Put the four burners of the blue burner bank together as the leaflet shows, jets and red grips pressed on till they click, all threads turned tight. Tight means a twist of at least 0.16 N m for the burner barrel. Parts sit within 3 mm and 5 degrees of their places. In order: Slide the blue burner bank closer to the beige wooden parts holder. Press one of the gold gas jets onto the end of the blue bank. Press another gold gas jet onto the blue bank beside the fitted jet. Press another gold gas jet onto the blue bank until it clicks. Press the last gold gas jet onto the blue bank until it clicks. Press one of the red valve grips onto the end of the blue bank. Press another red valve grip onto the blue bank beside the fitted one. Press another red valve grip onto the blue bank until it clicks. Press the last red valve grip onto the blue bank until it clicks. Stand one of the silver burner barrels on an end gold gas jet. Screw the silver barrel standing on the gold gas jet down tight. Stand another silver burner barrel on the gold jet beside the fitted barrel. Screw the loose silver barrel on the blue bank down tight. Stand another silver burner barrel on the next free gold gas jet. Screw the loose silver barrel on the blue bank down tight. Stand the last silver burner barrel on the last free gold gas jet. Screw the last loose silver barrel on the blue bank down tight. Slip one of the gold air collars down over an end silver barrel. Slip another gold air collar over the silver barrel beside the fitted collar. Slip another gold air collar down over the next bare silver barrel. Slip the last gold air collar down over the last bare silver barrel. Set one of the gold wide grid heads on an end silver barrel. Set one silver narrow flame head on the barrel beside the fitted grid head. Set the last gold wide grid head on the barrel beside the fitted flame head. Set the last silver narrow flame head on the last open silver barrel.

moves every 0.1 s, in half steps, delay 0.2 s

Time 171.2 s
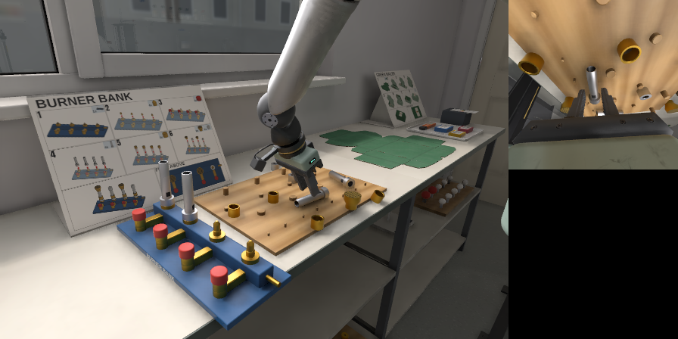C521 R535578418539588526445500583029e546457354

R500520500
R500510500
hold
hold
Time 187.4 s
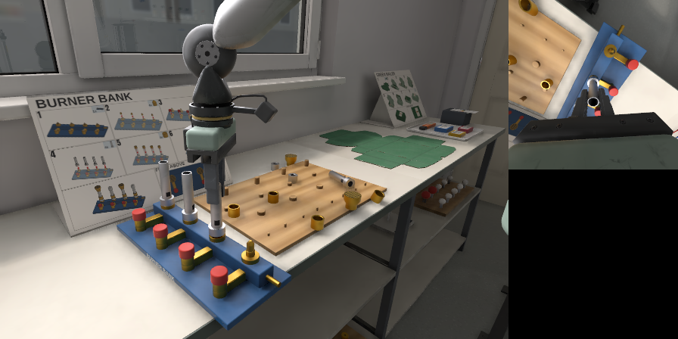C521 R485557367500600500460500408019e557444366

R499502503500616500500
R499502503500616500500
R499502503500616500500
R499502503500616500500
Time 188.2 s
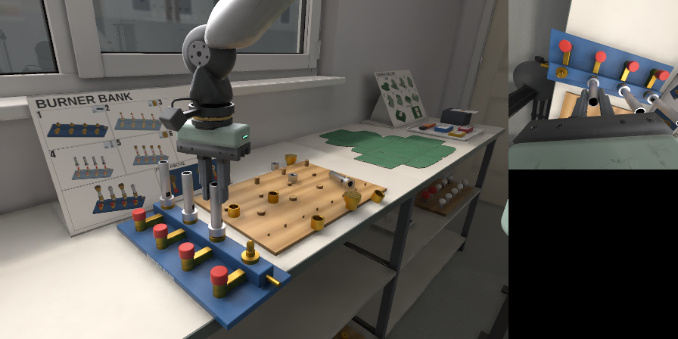C521 R485557367500600500420500559019e554443349

R501500502500566500500
hold
hold
R501500502500500500500
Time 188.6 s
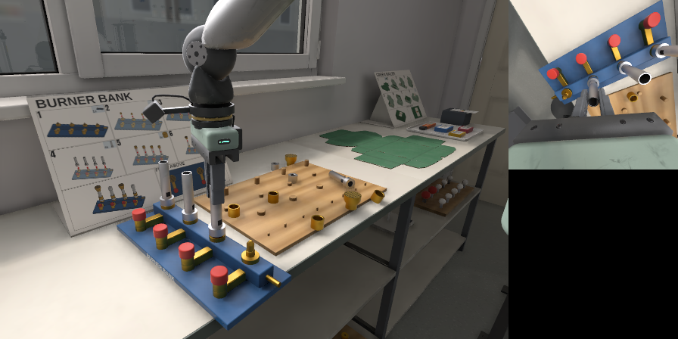C521 R485557367500600500460500592019e554444344

hold
R501500502500490500510
R501500502500448500500
R501500502500404500500
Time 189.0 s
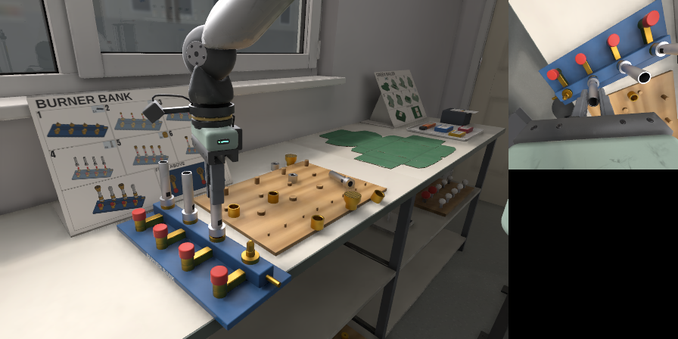C521 R485557368500600500459500591021e554444344

R500500500500386500500
R500500500500384500500e507496543
R500500500500382500500
R500500500500384500500
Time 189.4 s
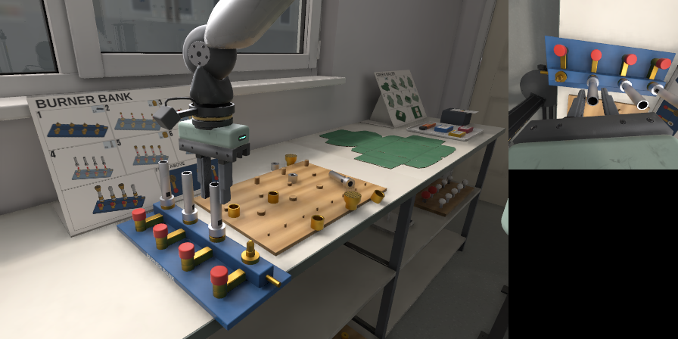C521 R485557368500600500406500533029e555443352

R501500497500384500500
R500500500500384500500e507502543
R500500500500384500500
R500500500500384500500
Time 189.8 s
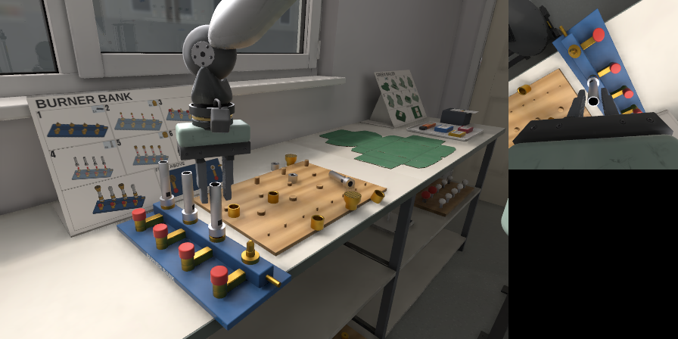C521 R485557368500600500415500447029e556443361

R502502499500384500500
R500502500500384500500
R500500500500384500500e506512541
R500500500500384500500
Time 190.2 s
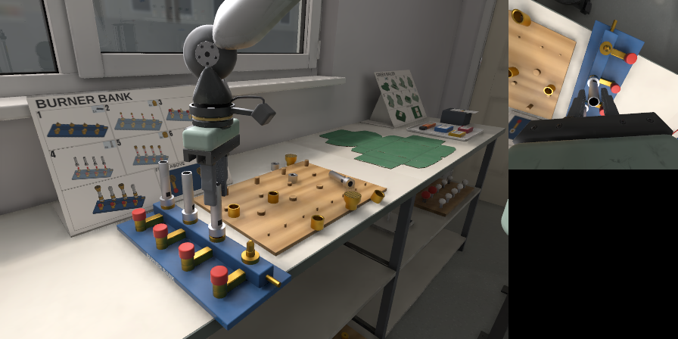C521 R485557368500600500489500401029e558444369

R501500502500384500500
R500500500500384500500
R500500500500384500500e505518539
R499500498500384500500
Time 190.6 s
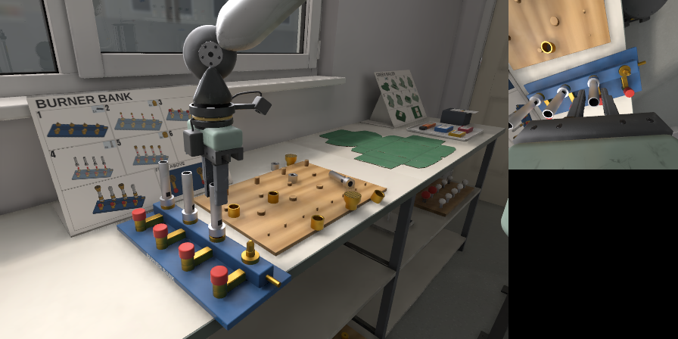C521 R485557368500600500571500429029e559447378

R500500500500384500500
R500500500500384500500
R500502500500384500500e505524538
R500500500500392500471
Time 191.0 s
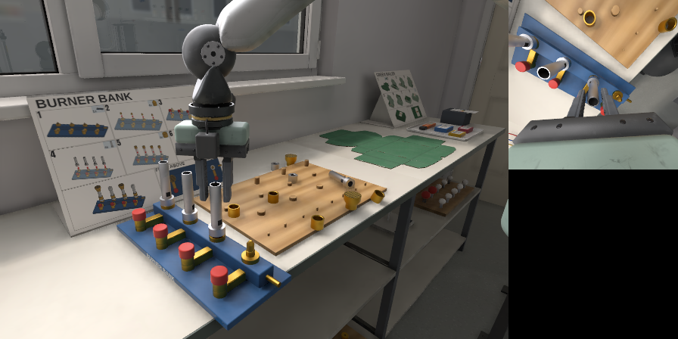C521 R485557368500600500599500511029e560452386

R500500500500434500500
R500500500500478500500
hold
R500500500500508500500
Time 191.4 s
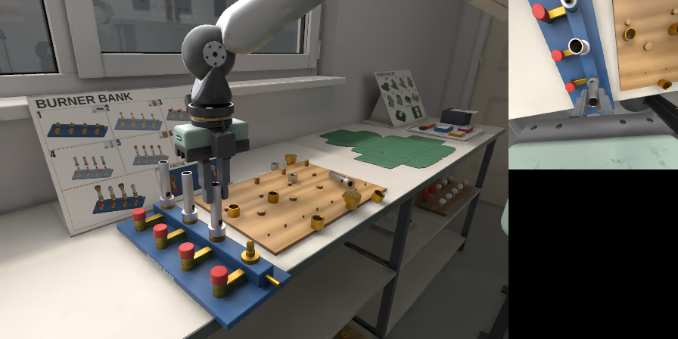C521 R485557368500600500580500560019e561455390

R502500499500550500500
R502500499500594500500
R500500500500614500500e497480470
R500500500500618500500
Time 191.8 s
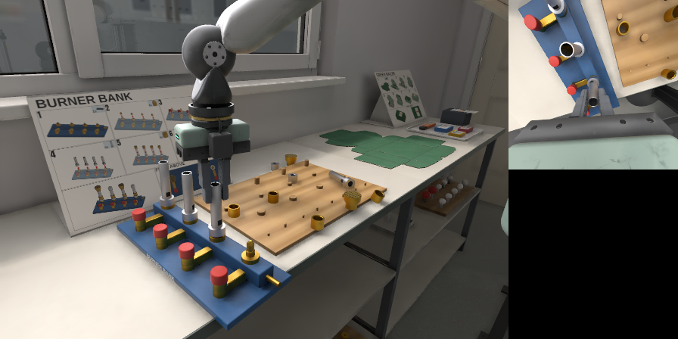C521 R485557368500600500597500526019e560452387

R500500500500616500500
R500500500500616500500
R500500500500616500500
R500500500500616500500e493486466
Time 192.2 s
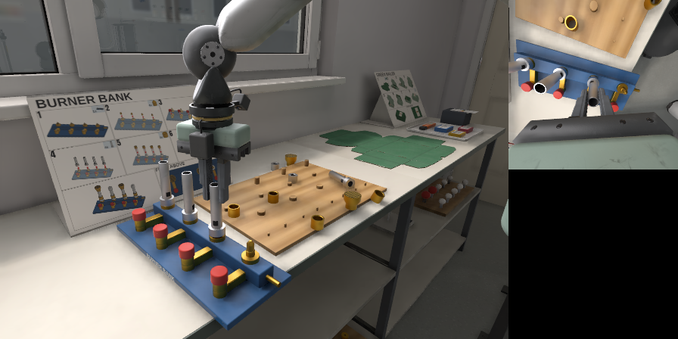C521 R485557368500600500580500440019e559448379

R498500501500616500500
R498500501500616500500
R498500501500618500500
R498500501500618500500
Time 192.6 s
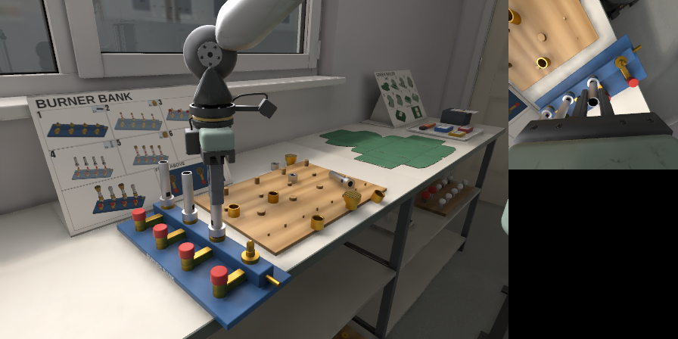C521 R485557368500600500504500400019e558445371

R499500503500616500500e494496468
R499500503500616500500
R499500503500616500500
R499500503500616500500
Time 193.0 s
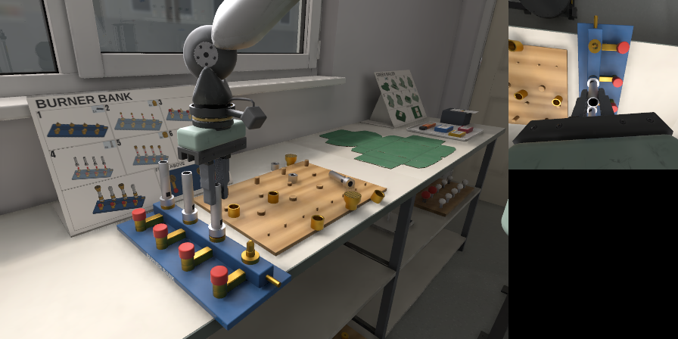C521 R485557367500600500424500435019e557443362

R499500503500616500500
R499500503500616500500
R499500503500616500500e494502468
R502500504500616500500
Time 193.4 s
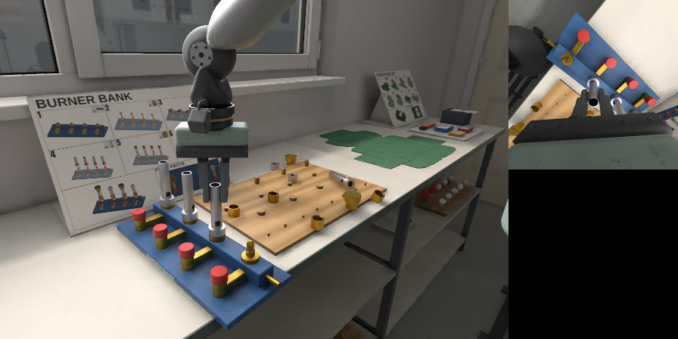C521 R485557367500600500402500519019e555443353

R502500504500616500500
R502500504500618500500
R502500504500616500500
R501500502500608500500
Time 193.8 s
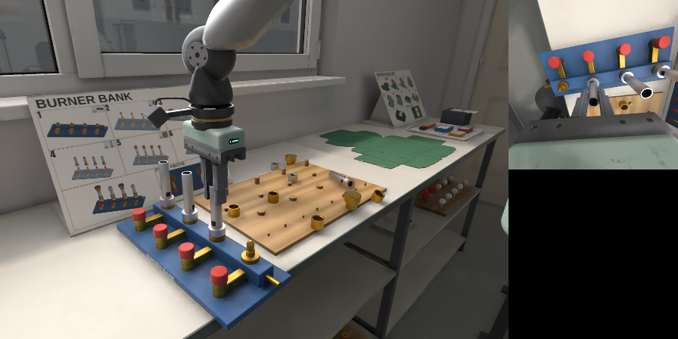C521 R484557367500600500454500589019e553444344

R501500502500566500500
R501500502500522500500
R503500501500504500500
hold
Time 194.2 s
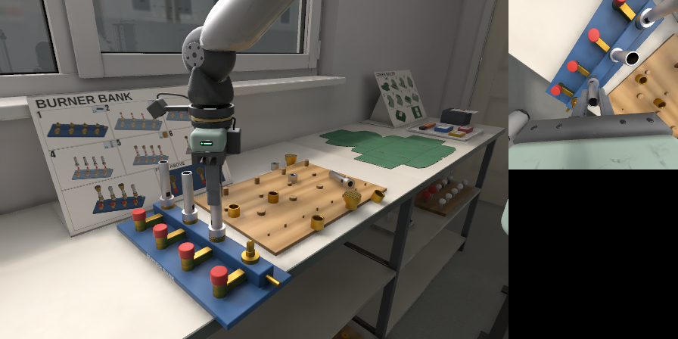C521 R484557368500600500504500600019e552446339

R503500501500490500510
R503500501500448500500e505494524
R501500502500406500500
R500500500500388500500
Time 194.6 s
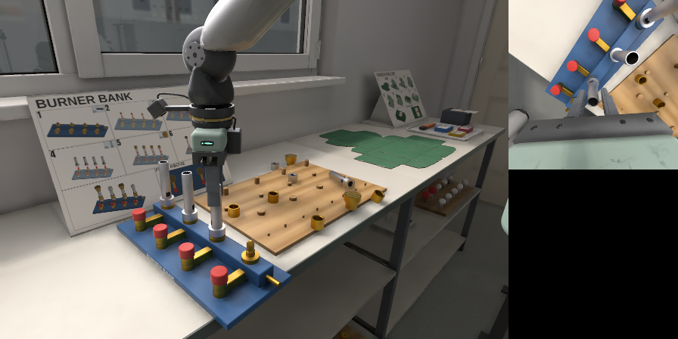C521 R485557368500600500487500599029e553445341

R499500498500384500500
R500500500500384500500
R500500500500384500500e505496544
R502500499500384500500
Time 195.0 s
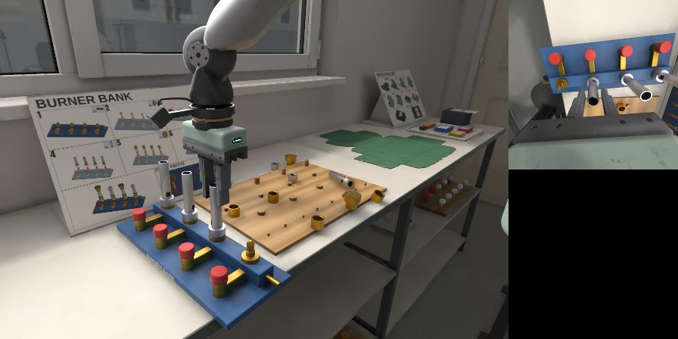C521 R485557368500600500415500553029e554444349

R500500500500384500500
R500500500500384500500
R500500500500384500500
R500500500500384500500
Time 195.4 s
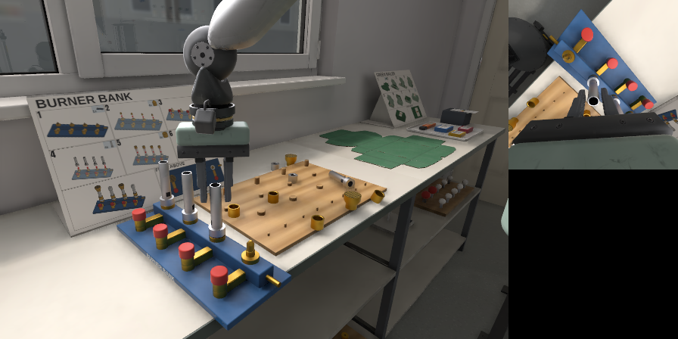C521 R485557368500600500406500467029e556443358

R500502500499384498500e505508544
R500502500500384500500
R500500500500384500500
R499498498500384500500
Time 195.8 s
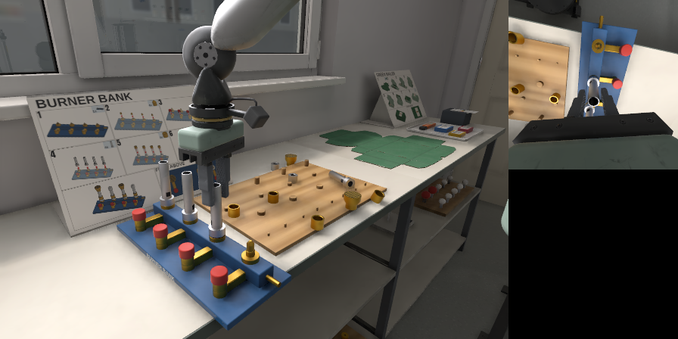C521 R485557368500600500467500405029e557444367

R500500500500384500500e506512541
R501502502500384500500
R500502500500386500500
R500500500500386500500
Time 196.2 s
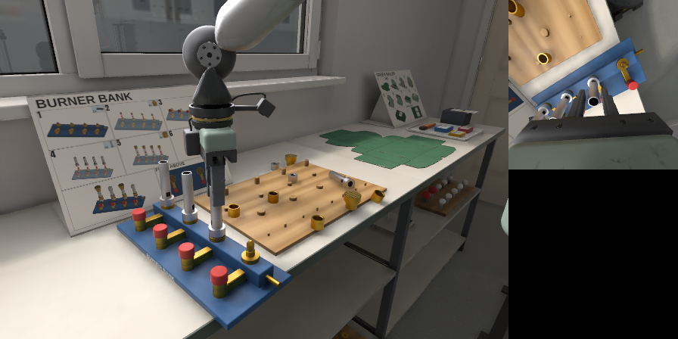C521 R485557368500600500554500416029e559447376

R500500500500384500500e506520541
R500500500500384500500
R500500500500384500500
R499500498500384500500
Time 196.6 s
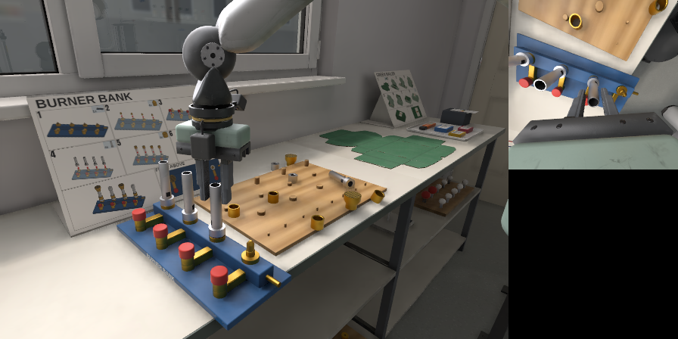C521 R485557368500600500599500489029e560451384

R500500500500392500471
R501500502500434500500
R500500500500478500500
hold
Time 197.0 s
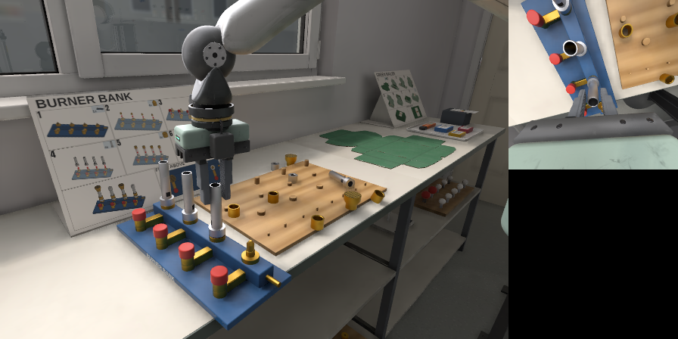C521 R485557368500600500581500558019e561455390

R502502499500508500500e502502504
R502502499500550500500e501494493
R502502499500594500500
R502502499500614500500
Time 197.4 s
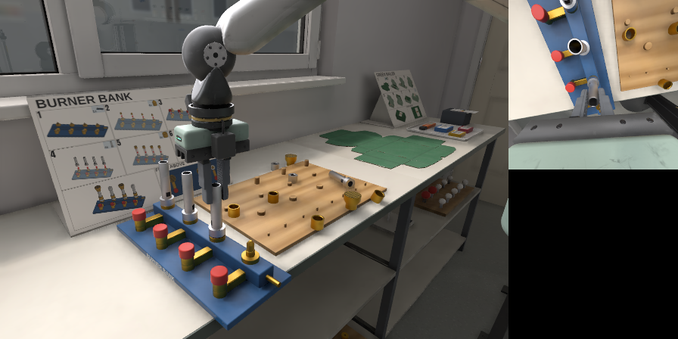C521 R485557368500600500589500546019e561454389

R502502499500616500500
R500502500500616500500
R500502500500616500500e495484467
R500502500500618500500
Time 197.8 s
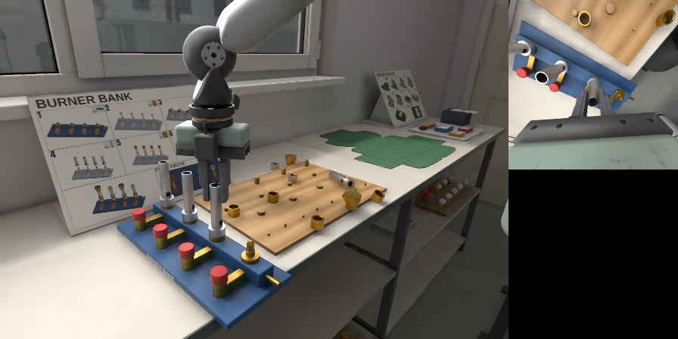C521 R485557368500600500592500460019e560449381

R500502500500618500500
R498502501500616500500
R498502501500616500500
R498502501500616500500e493490466
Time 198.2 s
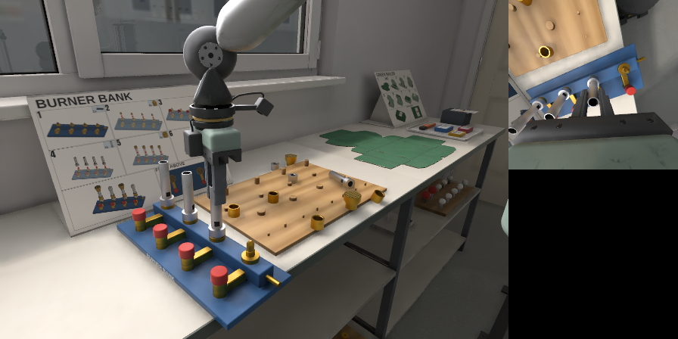C521 R485557368500600500526500403019e558446373

R498502501500616500500
R498502501500616500500
R499502503500616500500
R499502503500616500500
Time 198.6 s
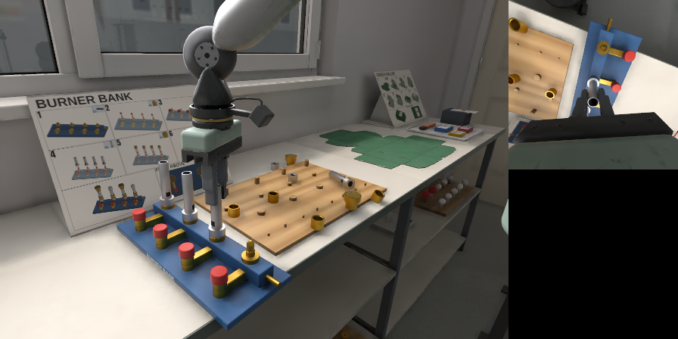C521 R485557367500600500441500420019e557444364

R499502503500616500500e495500467
R499502503500616500500
R500502504500618500500
R500502504500618500500
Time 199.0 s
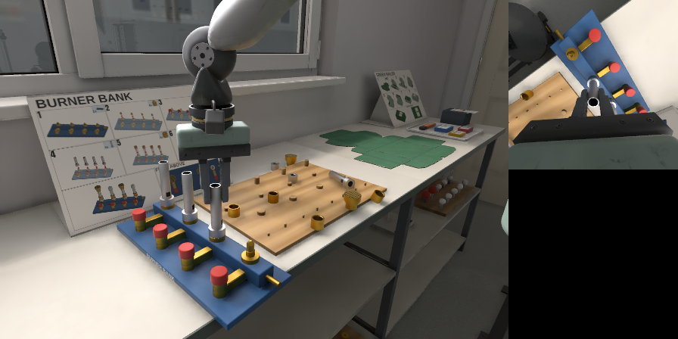C521 R485557367500600500400500496019e555443356

R500502504500616500500
R502502504500616500500
R502502504500608500500e494504469
R502500504500566500500
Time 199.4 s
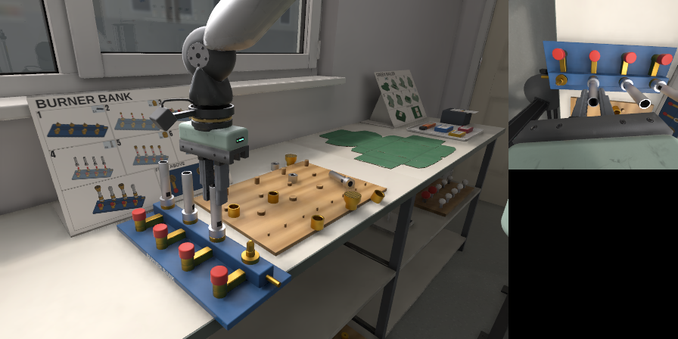C521 R484557367500600500435500576019e554444346

R502500504500522500500
hold
hold
R500500500500500500500
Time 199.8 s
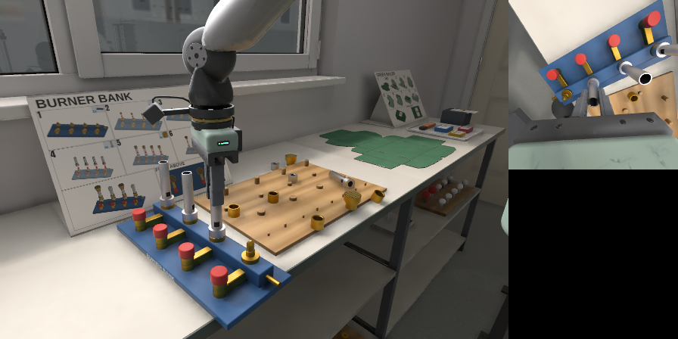C521 R484557367500600500461500592019e553444344

hold
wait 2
R501500502500448500510
R504500503502400499500
R502500504502386499500
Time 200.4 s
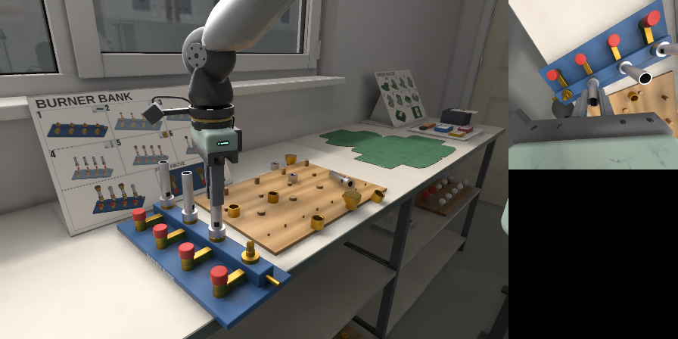C521 R484557367500600500456500590019e554444346

R500502500500386500500
R500502500499386498500
R502500499499386498500e507500543
R499500498500386500500
